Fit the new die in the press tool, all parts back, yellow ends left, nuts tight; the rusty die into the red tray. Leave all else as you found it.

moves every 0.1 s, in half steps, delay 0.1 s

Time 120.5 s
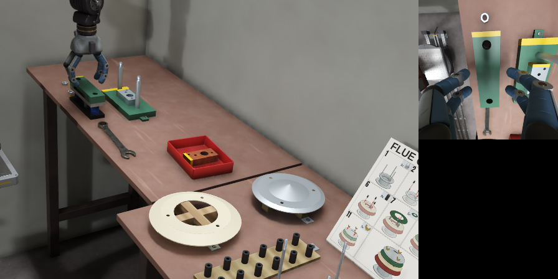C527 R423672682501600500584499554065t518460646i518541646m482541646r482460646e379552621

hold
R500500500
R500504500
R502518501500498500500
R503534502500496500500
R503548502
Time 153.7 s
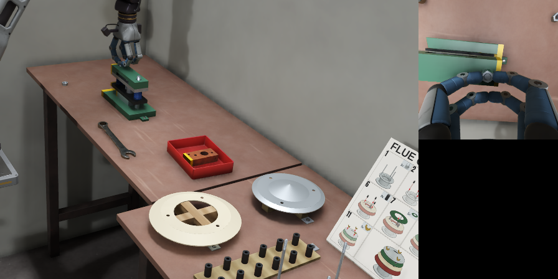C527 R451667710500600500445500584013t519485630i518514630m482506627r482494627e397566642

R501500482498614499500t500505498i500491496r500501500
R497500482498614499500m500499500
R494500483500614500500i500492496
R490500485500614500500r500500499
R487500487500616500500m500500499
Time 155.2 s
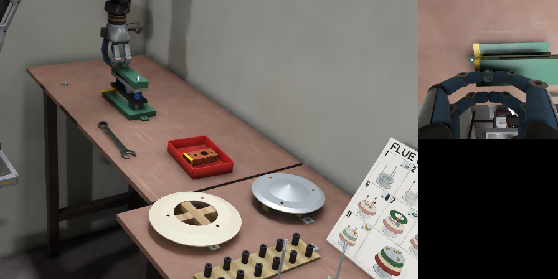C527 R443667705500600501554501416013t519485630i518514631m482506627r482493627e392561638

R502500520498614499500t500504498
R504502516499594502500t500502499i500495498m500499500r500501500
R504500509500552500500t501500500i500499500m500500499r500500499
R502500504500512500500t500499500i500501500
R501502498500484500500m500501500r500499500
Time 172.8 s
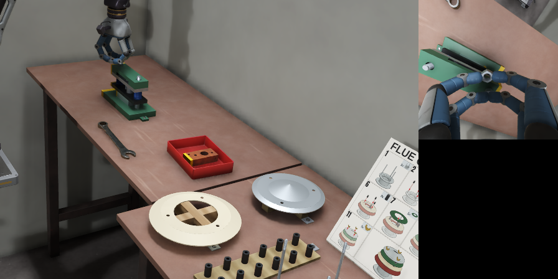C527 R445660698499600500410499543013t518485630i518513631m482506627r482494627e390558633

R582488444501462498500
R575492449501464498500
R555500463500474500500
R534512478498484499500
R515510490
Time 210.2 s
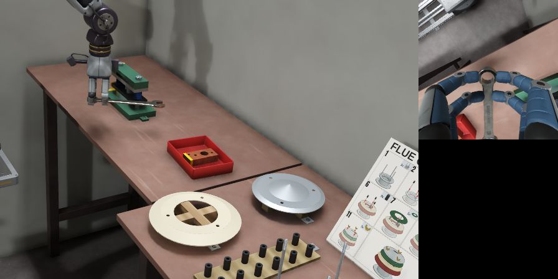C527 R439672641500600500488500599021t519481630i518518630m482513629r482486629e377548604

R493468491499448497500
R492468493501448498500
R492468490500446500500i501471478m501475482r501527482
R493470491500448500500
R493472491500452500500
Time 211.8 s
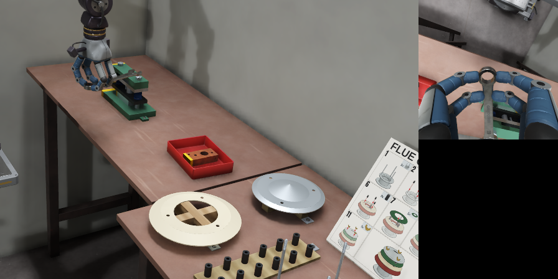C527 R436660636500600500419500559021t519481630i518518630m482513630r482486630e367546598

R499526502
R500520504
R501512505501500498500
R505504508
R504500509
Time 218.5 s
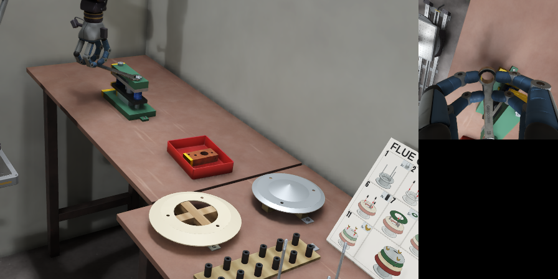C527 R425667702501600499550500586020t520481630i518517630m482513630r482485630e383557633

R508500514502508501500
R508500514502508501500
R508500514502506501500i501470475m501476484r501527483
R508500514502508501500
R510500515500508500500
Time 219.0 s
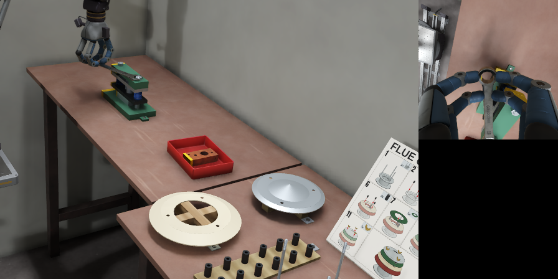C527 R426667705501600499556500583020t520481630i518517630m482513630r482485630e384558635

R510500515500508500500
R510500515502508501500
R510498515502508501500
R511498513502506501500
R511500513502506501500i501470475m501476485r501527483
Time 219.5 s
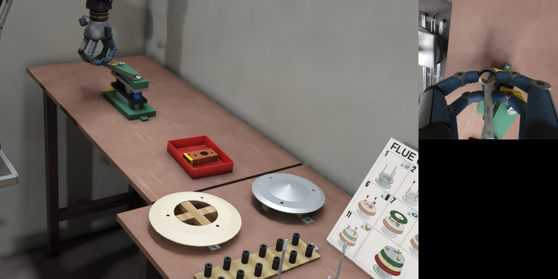C527 R428667708501600499562500578020t520481630i518517630m482513630r482485630e385559638

R511500513502508501500i501470475m501476485r501527483
R511500513502508501500i501470475m501476485r501527483
R511500513502508501500i501470475m501476485r501527483
R511500513502508501500i501470475m501476485r501527483
R511500513502506501500i501470475m501476485r501527483
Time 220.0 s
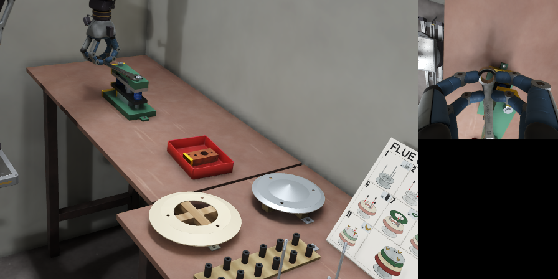C527 R430667710500600499567500574020t520481630i518517630m482513630r482485630e387560639

R509500512502506501500i501470475m501476485r501527483
Rt498520484i501471475m501476485r501527483
Ri501471475m502476485r501527483
Ri501471475m502477485r501527483
Ri501472475m502477485r502527483
R503498507503498499500i501472475m502477485r502527483
R499498502503494499500i501472475m502477485r502527483
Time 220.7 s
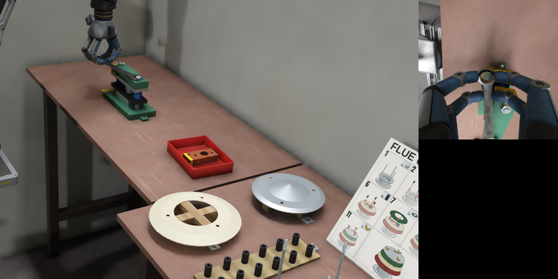C527 R431667711500600499570501572020t520480630i518516630m482512630r482485630e387561640

R495498497502492501500i501471475m502477485r502527483
R492500493502490501500i501471475m502477485r502527483
R489500496502492501500i501471475m502477485r502527483
R482500503i502471475m502477485r502527483
R478500510i502471475m502476485r502527483
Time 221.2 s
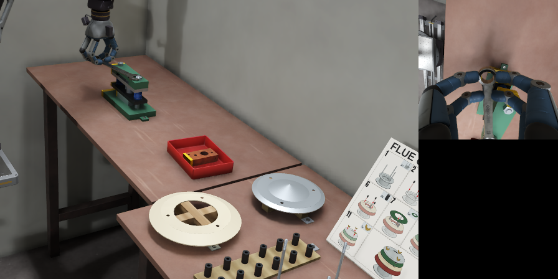C527 R429666710501600500565499576020t520481630i518517630m482512630r482485630e385560639

R475498511i502471475m502476485r502527483
R479480508499496502500i502471475m502476485r502527483
R486454503i502471475m502476485r502527483
R491448480502486501500t498520486i502470475m502476484r502527482
R490464443502466501500i502470475m502476484r502527482
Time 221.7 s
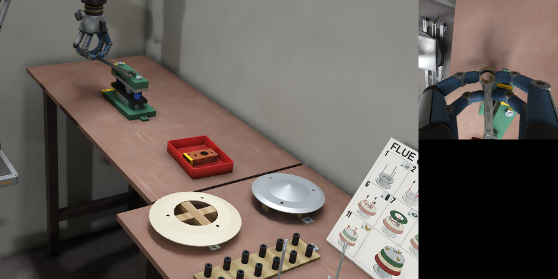C527 R423662712501600499564500577021t520481629i518517630m482513631r482486631e382558638

R489484417500452500500i502470475m502476483r502527482
R490496411500448500500i502470475m502476483r502527482
R489500410500448500500i502470475m502476483r502527482
R490500408498448499500i502470475m502476483r502527482
R490500408498446499500i502470475m502476483r502527482
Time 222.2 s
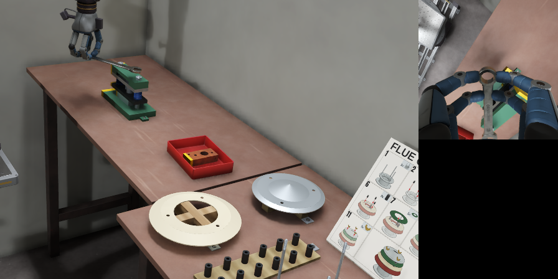C527 R420657691500600501527499596021t520481629i518518630m482513631r482485631e376551620

R489500410498446499500i502470475m502476483r502527482
R488500411498448499500i502470475m502476483r502527481
R490500415498450499500i502470475m502475483r502527481
R492502428498458499500t498519486i502470475m502475483r502527481
R493504449500470500500i502470474m502475482r502527481
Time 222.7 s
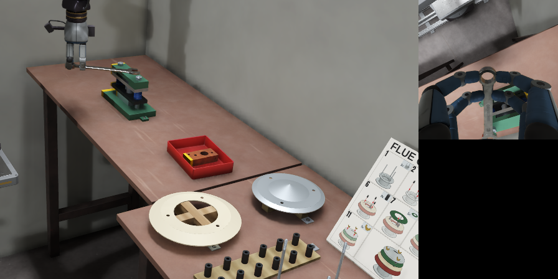C527 R417658667500600501478499598021t520481629i518518630m482513631r482485631e367547603

R497504470500482500500i502470474m503475482r502527481
Rt499519487i502470474m503475482r502527481
R499500497498500499500i502470475m503475482r502527481
Ri502470475m503475482r503527481
Rt500519488i502470475m503475482r503527481
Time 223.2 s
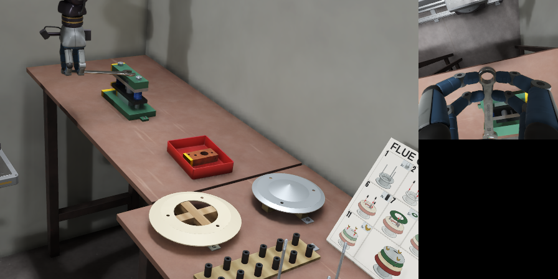C527 R416659659500600500463500593021t518481629i518517630m482513631r482485631e363546599

R502506501i502470475m503475482r503527481
R502522501i502471475m503475482r502527481
R504532500501502498500t500519489i502471475m503475482r502527481
R504530500i502471475m503475482r502527481
R503522502i502471476m502475482r502527481
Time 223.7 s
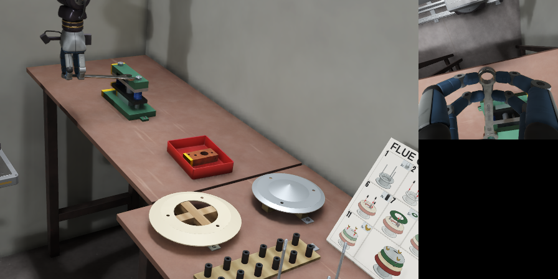C527 R417663659500600500464500593021t518481629i518517630m482513631r482485631e365546601

R503514502i502471476m502475482r502527481
R507508504i502471475m502475482r502527481
R508504507i502471476m502475483r502527482
R508502507i502471476m502475483r502527482
R509500505i502471476m502475483r502527482
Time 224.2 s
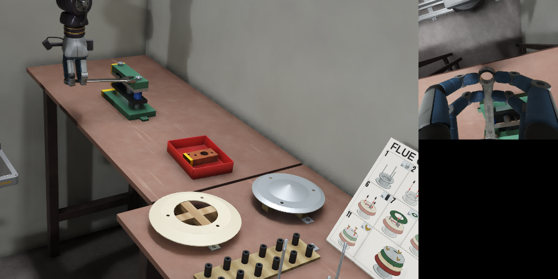C527 R419666660501600501465500594021t517480631i518517630m482513630r482485630e368547604

R510500506t502520487i502471475m502475483r502527481
R511500509i502471475m502475483r502527481
R516500512t501520487i502471475m502475483r502527481
R520498514i500471480m500474479r500528479
R522498513500500500500
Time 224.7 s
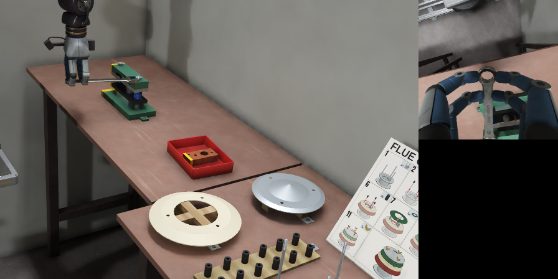C527 R419667661501600500465500594021t519480631i518517630m482512630r482485630e369547605

hold
hold
hold
R498498503500502500500
R498498508500504500500
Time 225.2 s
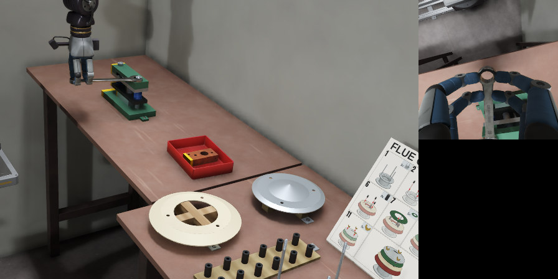C527 R422667663501600500465500594021t518481631i518517630m482513630r482486630e371547607

R497500510500506500500
R496500511500506500500
R496500511500506500500
R496500511500506500500
R496500511500506500500
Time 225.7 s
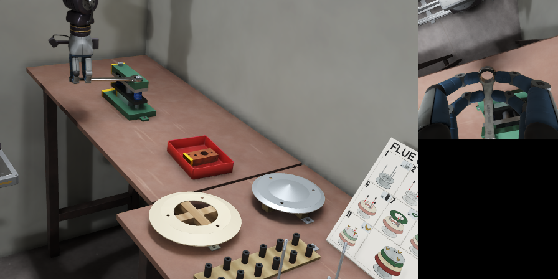C527 R421667665501600500471500596021t518481631i518517630m482513630r482485630e371548608

R496500511500506500500
R495498513500508500500
R495498516502508501500
R494498518502508501500
R495498520501508498500
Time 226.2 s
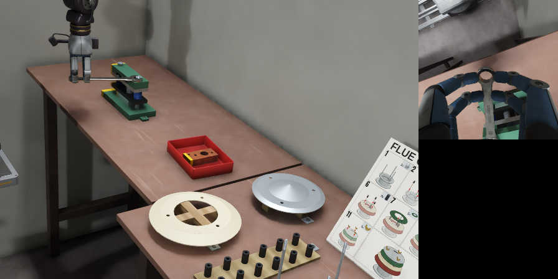C527 R421667667500600500476500597021t517479631i518515630m482512630r482484630e372548609

R494498522501508498500
R500498500500498500500 B500500500
hold
hold
hold
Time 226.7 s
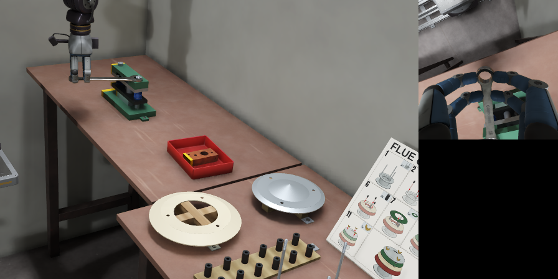C527 R421667667500600499476501597021t517478631i518514630m482511630r482484630e372548609

hold
hold
R500498493503496499500
R500498484503490499500
R492500482500492500500
R482500483
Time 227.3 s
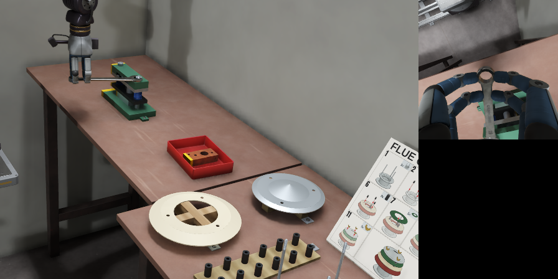C527 R421667665500600501472500596021t518479631i518515630m482512630r482484630e371548608

R477496484
R479490485
R488468488500496500500
R502450492500488500500
R520460493500470500500
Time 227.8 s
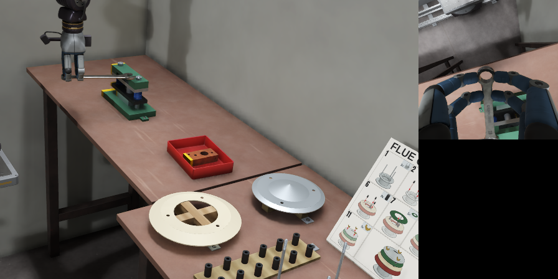C527 R416662661500600500469500595021t518479631i518516630m482512630r482484630e366547602

R535482493500454500500i500472479
R542494492501448498500
R543498491499446497500
R543498491499446497500
R542498492500448500500
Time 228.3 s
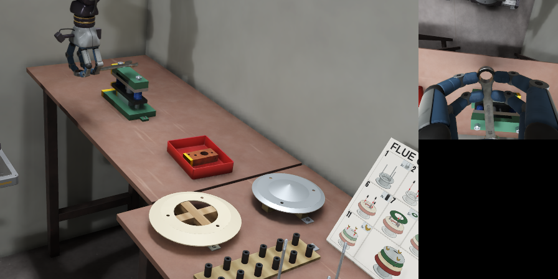C527 R426658659500600500431500572021t518479631i518516630m482512630r482484630e368547602

R542498492501448498500
R542500492501446498500
R540500491501448498500
R537500492501454498500
R529502494501464498500
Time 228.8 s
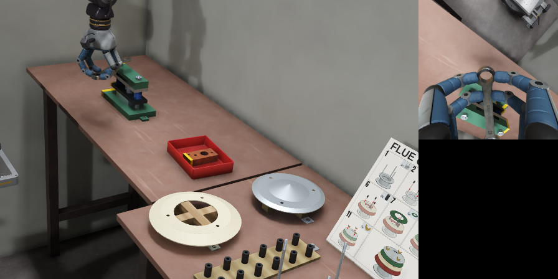C527 R438658656500600500405500531021t518479631i518516630m482512630r482484630e373548605

R520504498501474498500
hold
R503500499
R500498500500500500500
hold
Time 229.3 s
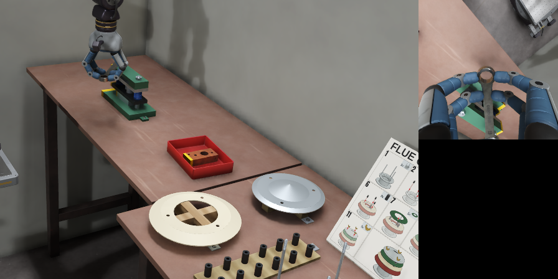C527 R441659656501600500401501516021t518479631i518516630m482512630r482484630e376548607

hold
R499516502502502501500t500520487i500472477m500475478
R498530503
R500532504
R500526504500502500500
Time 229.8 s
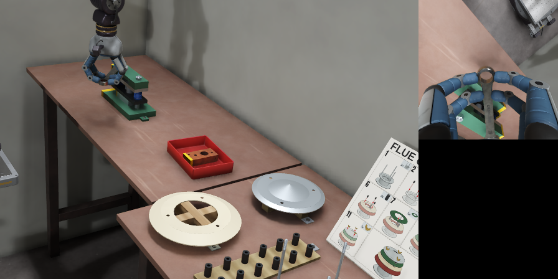C527 R441662656500600500401500516021t517479631i518516630m482512630r482485630e378549608

R500520504
R499512506
R499504509
R498500511
R498500511
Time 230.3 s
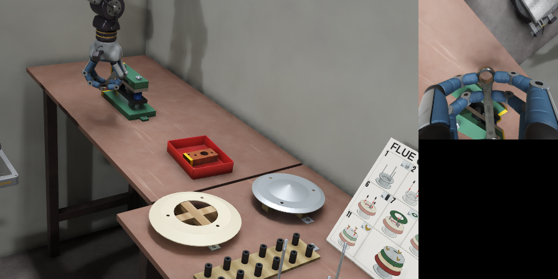C527 R441667658500600500402500517021t517479631i518516630m482512630r482485630e380550610

R498500511
R498500511
R497500512
R498500515
R500498516
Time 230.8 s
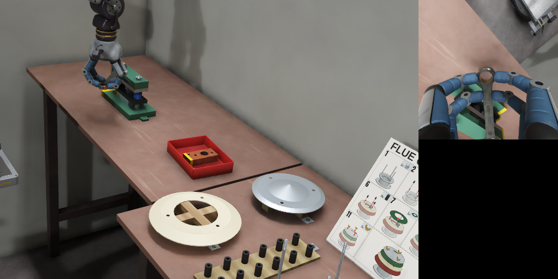C527 R440667661500600500402500518021t517479631i518516630m482512630r482484630e381550612

R501498514
hold
hold
hold
R507498504500494500500
R514498504500490500500
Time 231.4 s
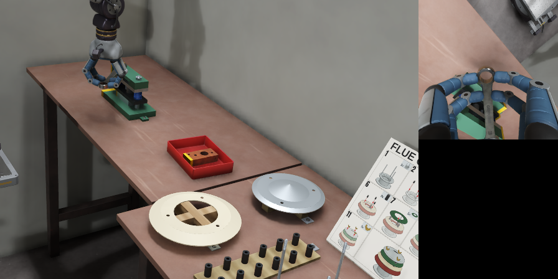C527 R440667662500600500402500518021t517479631i518516630m482512630r482484630e381550612

R511500502500492500500t502521489i500472478r500528480
hold
hold
hold
R487498502502506501500
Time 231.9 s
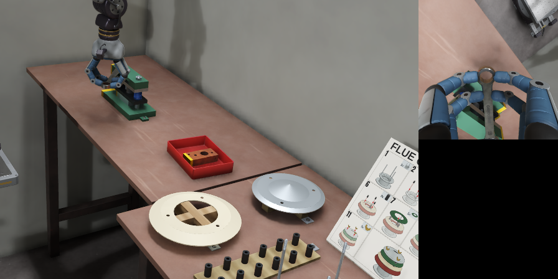C527 R442667663500600500401500513021t519479632i518516630m482512630r482485630e383551613

R475498504502516501500
R460498509501526498500
R448500513500534500500
R445498518502538501500
R447498519502538501500
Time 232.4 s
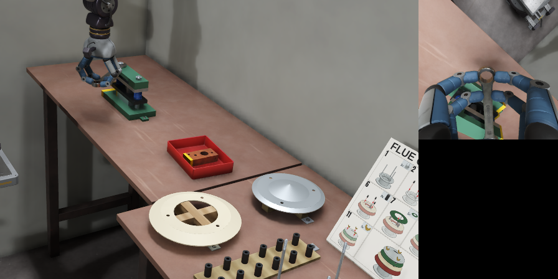C527 R434667664500600500405500530021t519480632i518516630m482512630r482484630e378549612

R448498525500536500500
R450500529500536500500
R451498531502538501500
R454498535502538501500
R457500537502536501500
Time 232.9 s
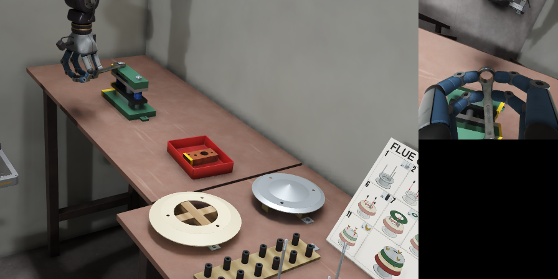C527 R420667671500600500421500561021t519480632i518516630m482512630r482484630e373548611

R459500541502536501500
R463498543502536501500
R465498547502536501500t499520487i501471477m501475478r501528480
R469500549502538501500
R470500550502536501500
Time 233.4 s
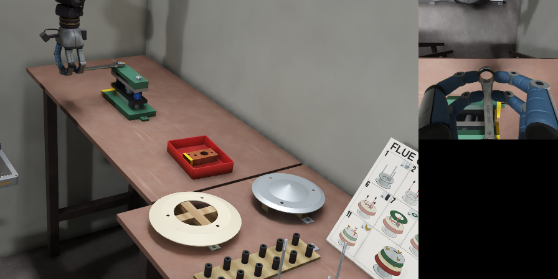C527 R409667682500600500446500584021t519480632i518516630m482512630r482484630e371549616

R476498553502536501500
R477500554500536500500
R482500557500536500500
R486500559502536501500
R490500559503536499500
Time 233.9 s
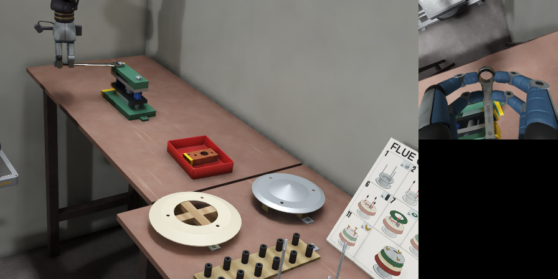C527 R403667696500600500479500598020t517479632i518516630m482512630r482484630e372552625

R493500559500536500500
R497498561500536500500
R500498563502536501500
R505500561502536501500
R510500562501536498500
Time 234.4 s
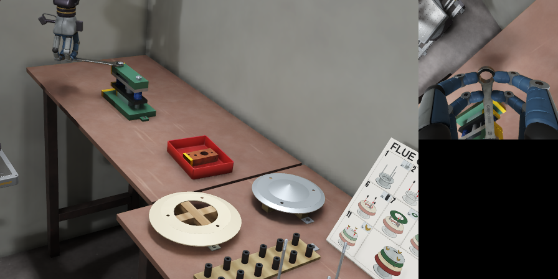C527 R402667712500600500513500599021t517479632i518516630m482512630r482484630e374556636

R514500562501536498500
R516500559502536501500
R515498549502530501500
R513498538501520498500
R507500523501510498500
